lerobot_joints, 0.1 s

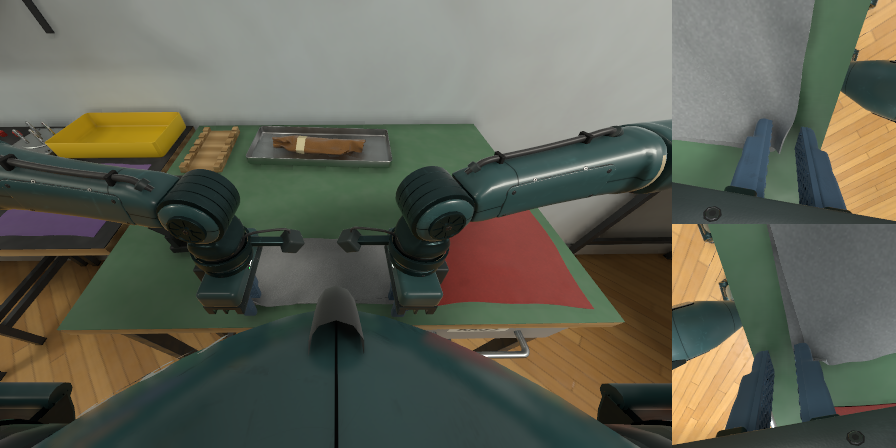R joints 95 36 -101 136 92 -80 8, 262 -100 843, -10 0 -100, 100 1 -10, 18. L joints 95 45 -103 139 89 -81 3, 266 141 840, -7 1 -100, -100 0 7, 20. Torso joints 304. Base. Head 0 50. Camera 106 0 1228, 64 0 -77, 0 -100 0
{"right_j1.pos": 94.7, "right_j2.pos": 35.9, "right_j3.pos": -101.4, "right_j4.pos": 135.6, "right_j5.pos": 92.2, "right_j6.pos": -80.4, "right_j7.pos": 8.3, "right_grip.pos": 16, "left_j1.pos": 95.0, "left_j2.pos": 45.5, "left_j3.pos": -103.1, "left_j4.pos": 139.3, "left_j5.pos": 89.3, "left_j6.pos": -81.2, "left_j7.pos": 3.0, "left_grip.pos": 18, "t1.pos": 304.4, "forward.pos": 0.0, "left.pos": 0.0, "turn_left.pos": 0.0, "pan.pos": 0.1, "tilt.pos": 50.0}

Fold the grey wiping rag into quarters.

{"right_j1.pos": 95.5, "right_j2.pos": 36.1, "right_j3.pos": -100.4, "right_j4.pos": 135.9, "right_j5.pos": 93.9, "right_j6.pos": -81.0, "right_j7.pos": 8.3, "right_grip.pos": 19, "left_j1.pos": 96.2, "left_j2.pos": 45.6, "left_j3.pos": -102.4, "left_j4.pos": 140.3, "left_j5.pos": 90.9, "left_j6.pos": -81.6, "left_j7.pos": 3.7, "left_grip.pos": 18, "t1.pos": 305.0, "forward.pos": 0.0, "left.pos": 0.0, "turn_left.pos": 0.0, "pan.pos": 0.2, "tilt.pos": 49.9}
